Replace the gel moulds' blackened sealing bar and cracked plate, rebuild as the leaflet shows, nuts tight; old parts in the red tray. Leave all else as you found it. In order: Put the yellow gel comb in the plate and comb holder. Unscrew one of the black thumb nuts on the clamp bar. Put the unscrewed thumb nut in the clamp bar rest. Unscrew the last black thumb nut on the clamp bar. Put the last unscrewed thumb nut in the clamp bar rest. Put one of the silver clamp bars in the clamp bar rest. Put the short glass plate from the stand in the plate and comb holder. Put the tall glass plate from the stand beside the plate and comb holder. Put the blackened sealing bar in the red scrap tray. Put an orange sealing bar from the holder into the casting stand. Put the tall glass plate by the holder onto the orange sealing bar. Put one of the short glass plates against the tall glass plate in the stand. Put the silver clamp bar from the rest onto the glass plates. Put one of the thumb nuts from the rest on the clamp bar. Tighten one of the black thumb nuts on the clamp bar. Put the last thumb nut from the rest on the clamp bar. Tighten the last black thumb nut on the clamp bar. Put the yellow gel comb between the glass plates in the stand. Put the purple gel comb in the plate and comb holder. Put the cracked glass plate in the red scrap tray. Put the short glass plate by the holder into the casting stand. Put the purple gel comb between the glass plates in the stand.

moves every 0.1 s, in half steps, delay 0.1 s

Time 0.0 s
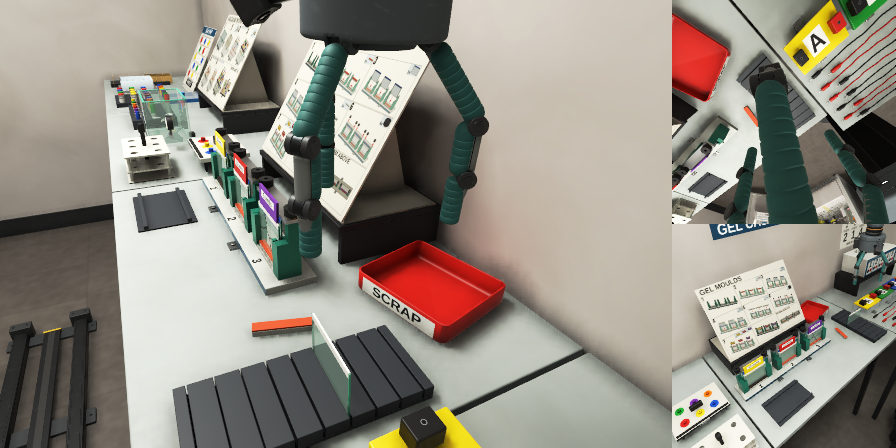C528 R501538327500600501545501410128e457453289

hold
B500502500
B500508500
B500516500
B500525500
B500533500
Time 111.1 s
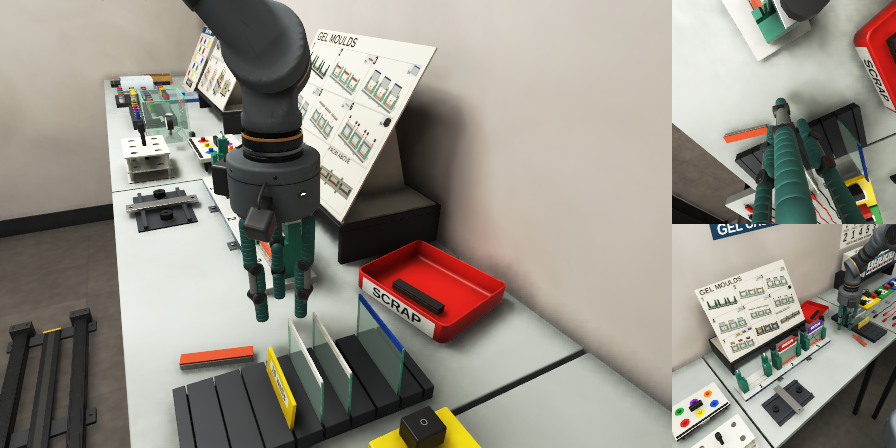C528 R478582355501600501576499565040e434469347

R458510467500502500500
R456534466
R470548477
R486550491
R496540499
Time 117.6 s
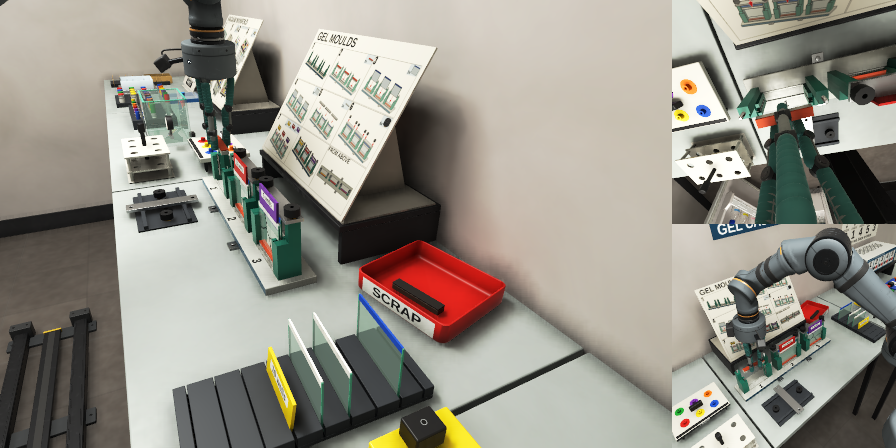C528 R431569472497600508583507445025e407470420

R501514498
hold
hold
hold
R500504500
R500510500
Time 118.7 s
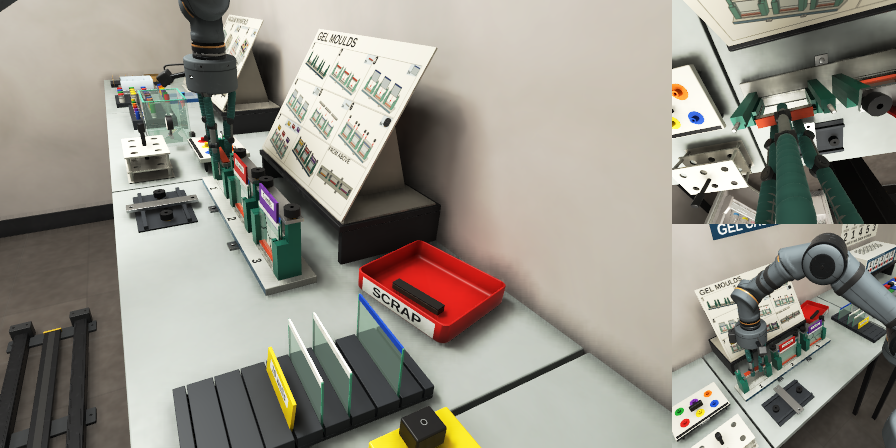C528 R431574471497600508583507445025e408471421

R500510500
R499518502493500496500
R499524502485500493500
R501536503489500494500
R500542500
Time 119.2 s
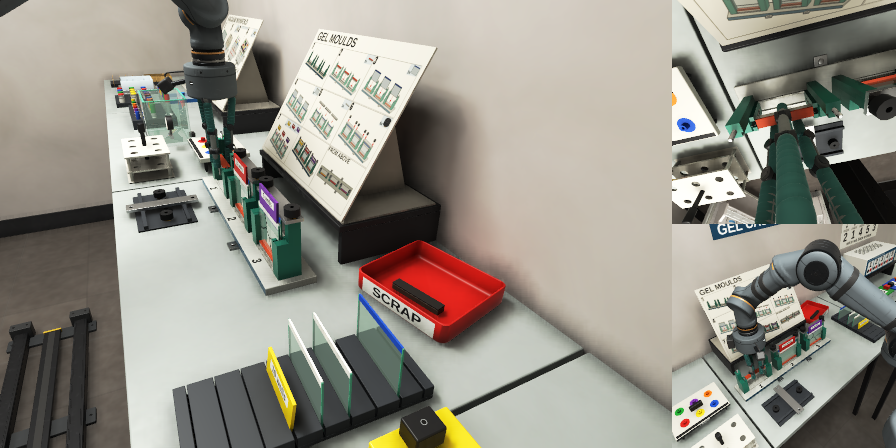C528 R431579472500600501583501445025e407476426

R501544498
R500540500
R500532500
R500522500
R500514500
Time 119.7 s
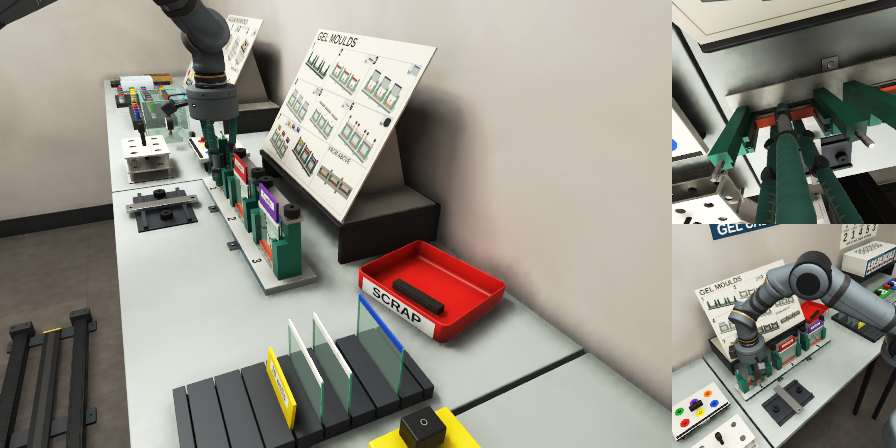C528 R431589472500600501583501445025e409481428

R500508500
hold
R500502500
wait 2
R500502500500500500511
hold
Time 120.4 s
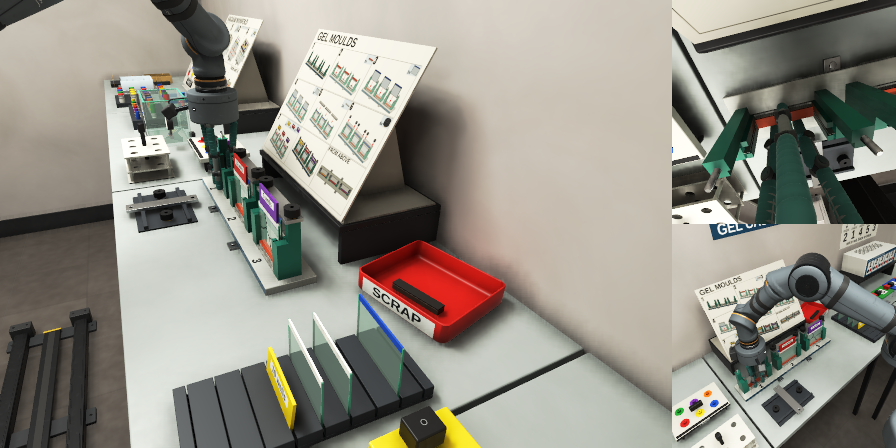C528 R431590472500600501583500445025e409481429

hold
R500502500
hold
hold
R500494500
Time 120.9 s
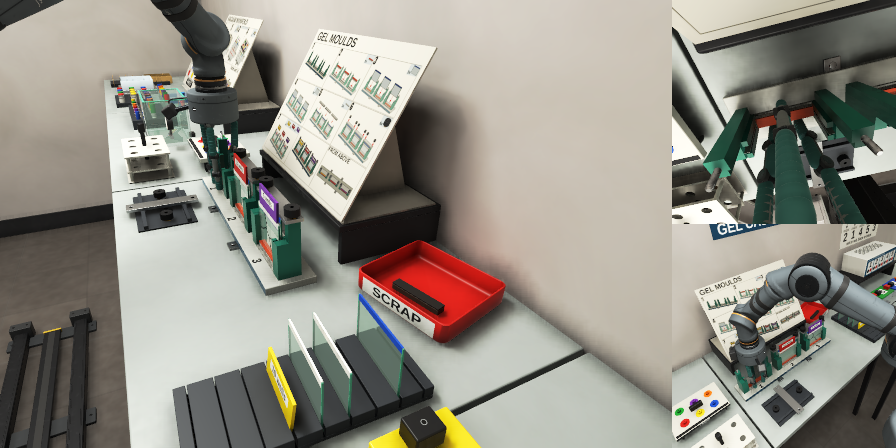C528 R431590472500600501583500445035e409481429

R500480500
R500460500
R500442500
R500432500
R500430500
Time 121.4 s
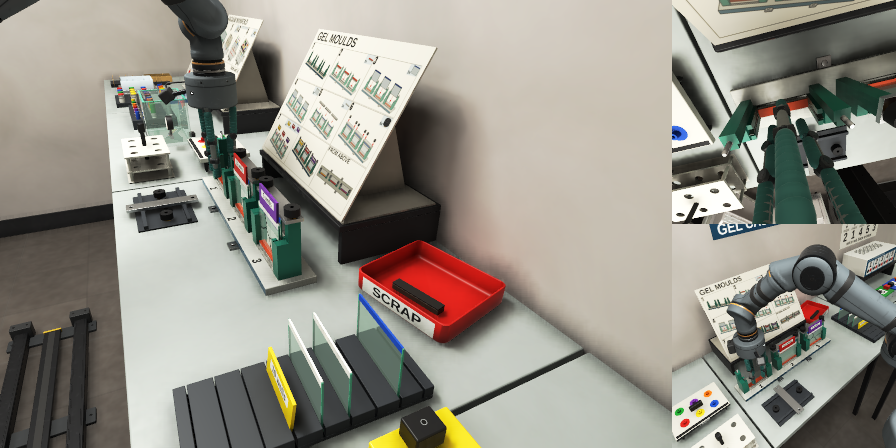C528 R431578472500600502583501445036e407475426

R506428489
R516422472
R530426447499502502489
R542440425
R553456410
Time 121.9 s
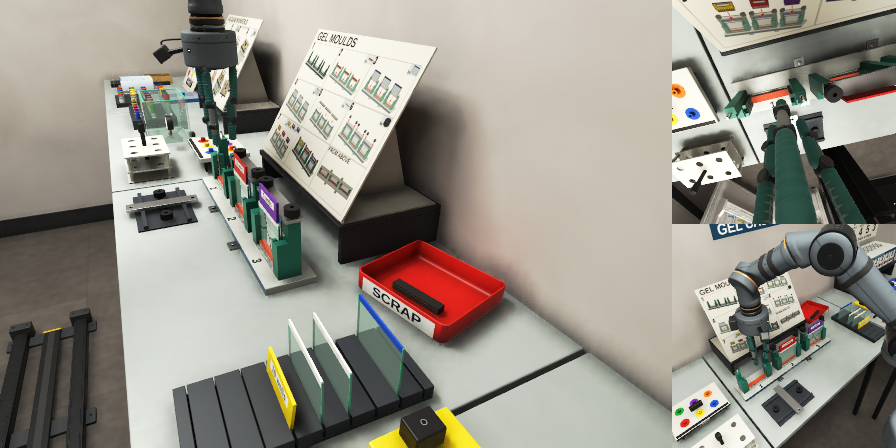C528 R437559461500600502583501444036e407464414

R555470405498500499500
R556478403
R556484403
R556488401
R556490401500502500500
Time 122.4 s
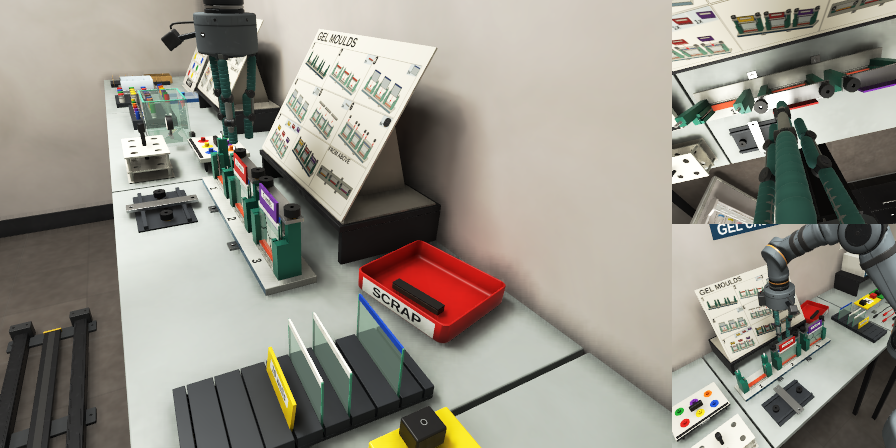C528 R452553435501600502583500444025e413458395

R556488401
R556490403
R558490403498502499500
R558488403
R556488401
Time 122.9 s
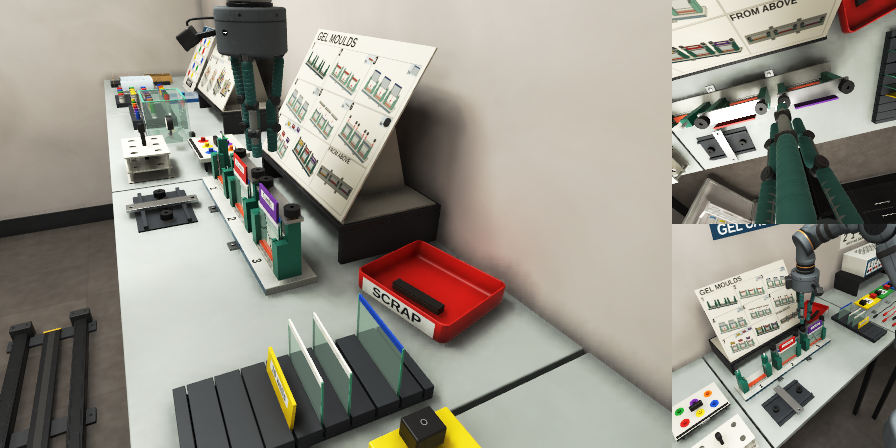C528 R468550409501600502582500443025e419457379

R556488401
R556490403
R556492403
R558496401500502500500
R558498401
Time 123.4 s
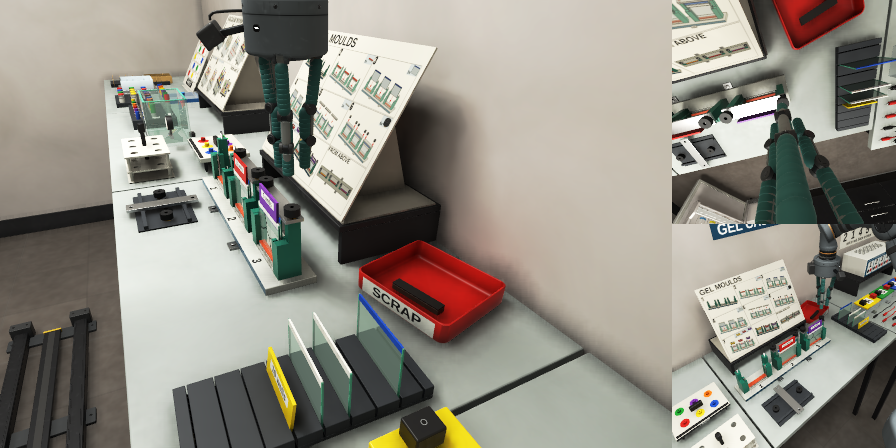C528 R483547382501600502582500443025e427460365

R556502401
R556506403
R558514403499502497500
R558524403
R554538408
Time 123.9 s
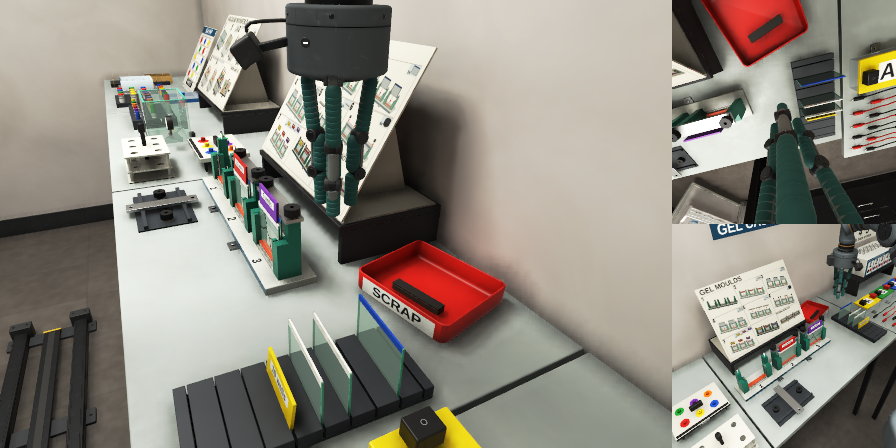C528 R499550355501600502582500442025e439471352

R550552413
R542568432
R530582455
R518580477
R509570492
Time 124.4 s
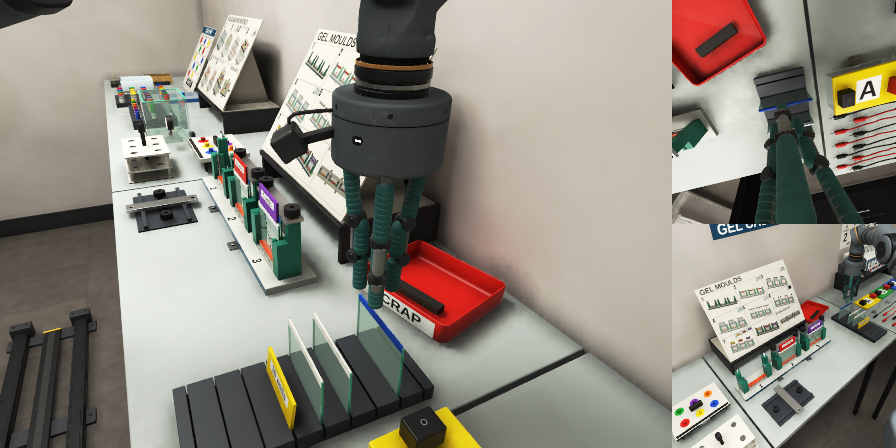C528 R508568339501600502582500442025e449489343

R504554501
R501536503
R501520503
hold
hold
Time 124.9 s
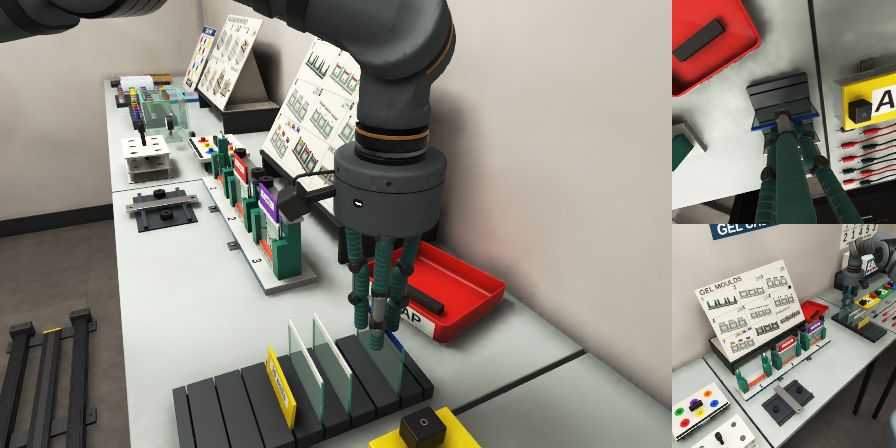C528 R508578339502600501581499442025e450491343

hold
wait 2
R502498501500500500475
hold
R500498500
hold
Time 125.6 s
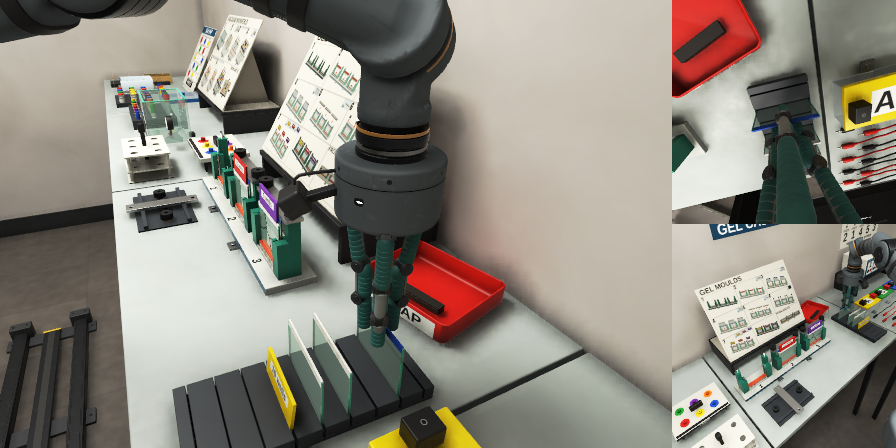C528 R509577339502600501581499442013e450491343

hold
hold
hold
hold
R500498500
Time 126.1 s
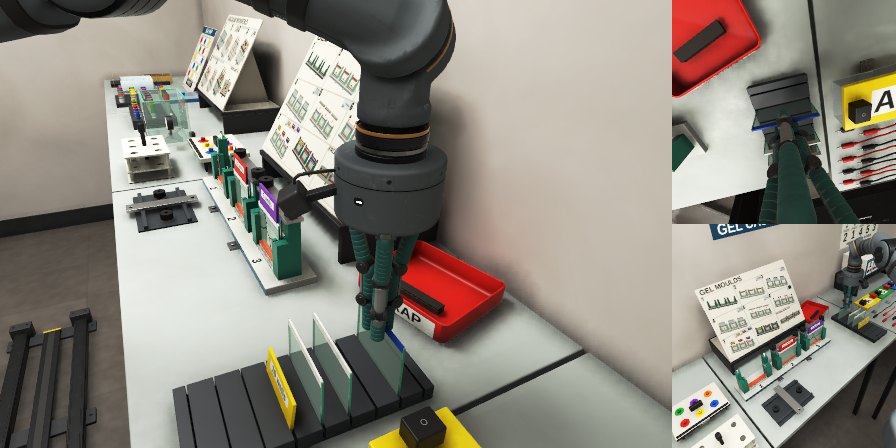C528 R509577339502600501581499442006e450491343

R500488500
R500474500
R497456501
R494442506
R482426517
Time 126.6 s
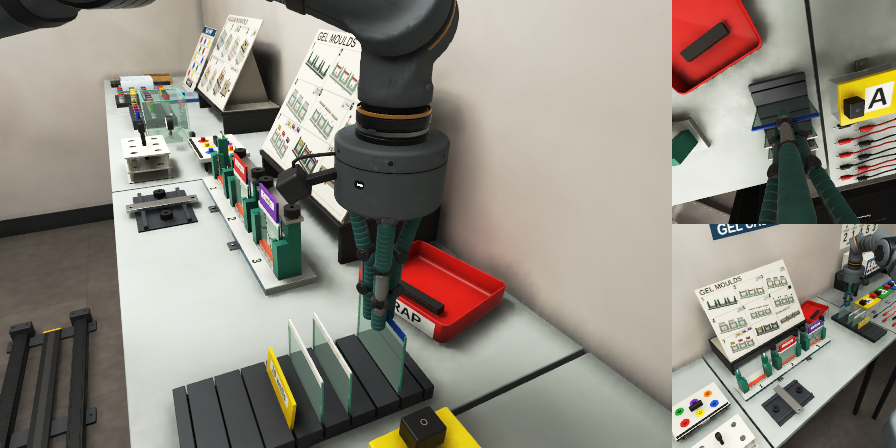C528 R508570339502600501581499442006e448487343

R468416532
R451420551
R439432564e446422528
R431448574
R429460575
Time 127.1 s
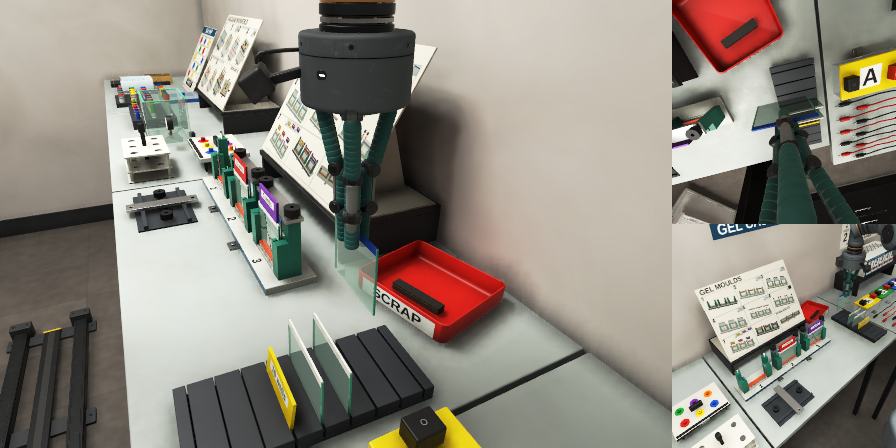C528 R495549353503600501581498442006e435467350

R427470581
R425476585499498504500
R427482587
R431486587
R432490589
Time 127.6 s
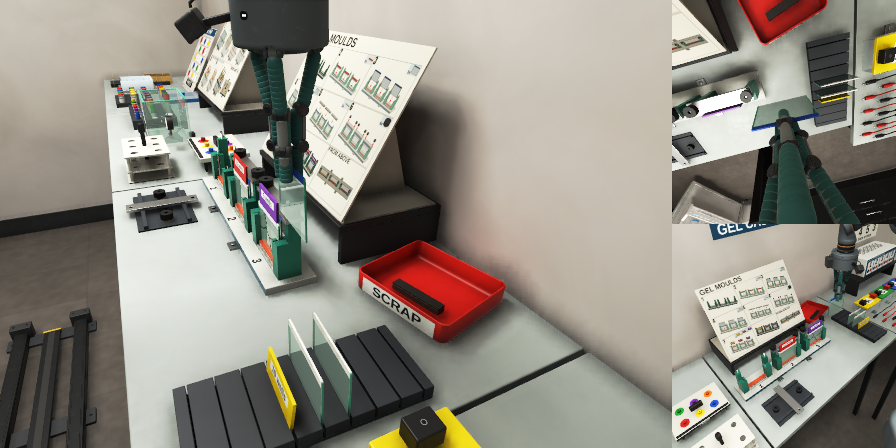C528 R478543373502600501582499443006e419454361

R434492592501498503500
R437496595
R441498594
R445498595
R446498598
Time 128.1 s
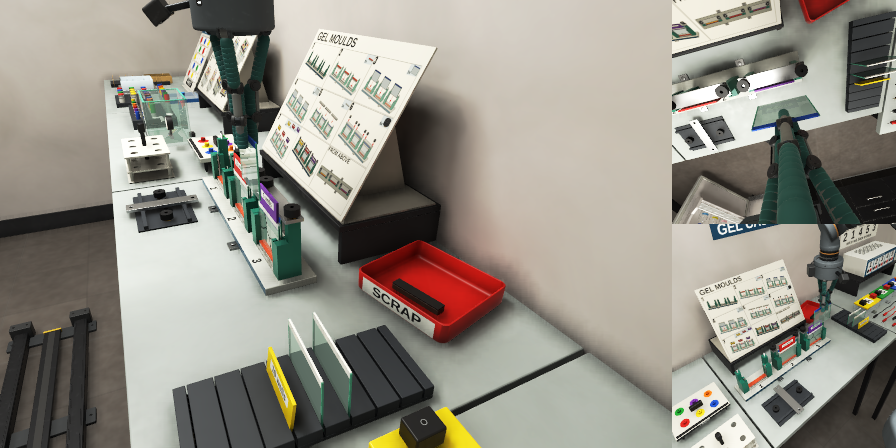C528 R460541398501600501582499443006e409450373

R447500601
R451500602
R457498604
R459498604502498501500
R463498606
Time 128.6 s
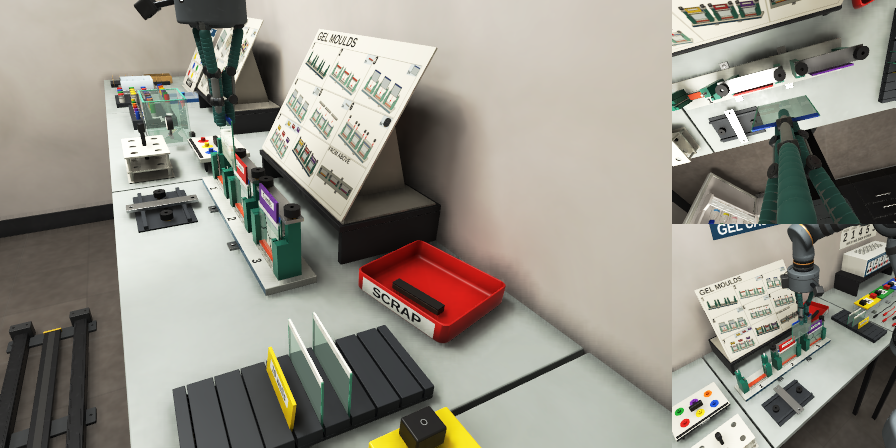C528 R447541426501600501582500443006e405451389

R465498604
R467500605
R468500608500498500500
R468502608
R472510602
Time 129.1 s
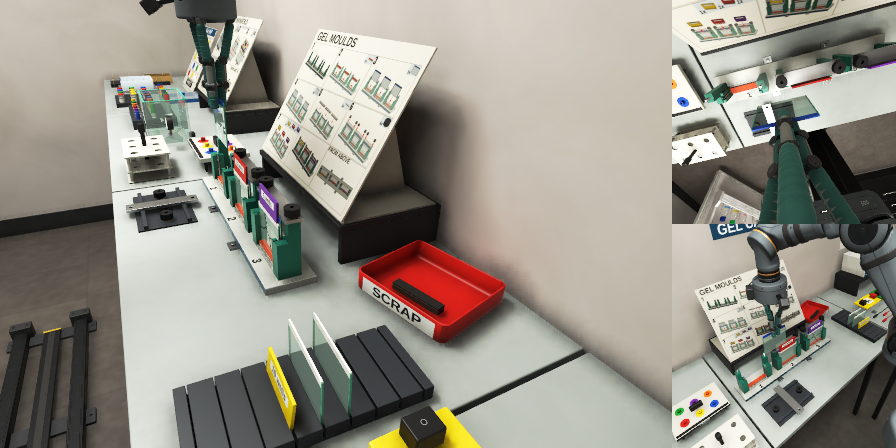C528 R437541455500600500583500445006e403458410

R478524585
R485538565
R492552535
R498558512
R502546501
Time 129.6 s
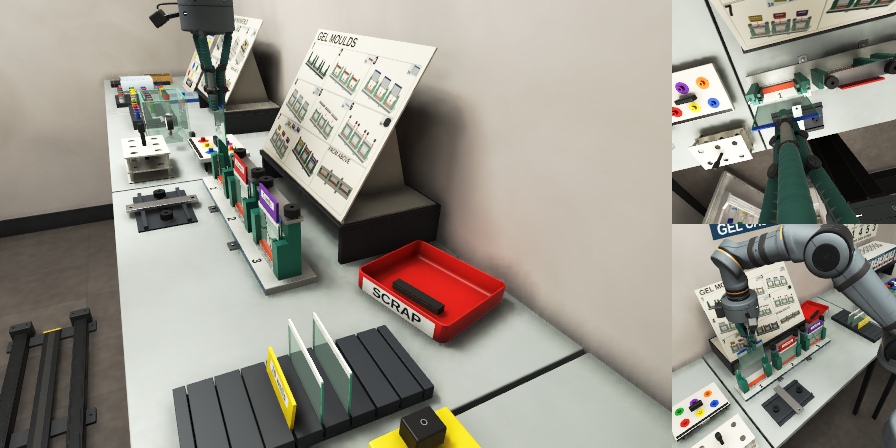C528 R432551472500600500583500445006e403466422

R503528497
R501514498
hold
hold
R500498500
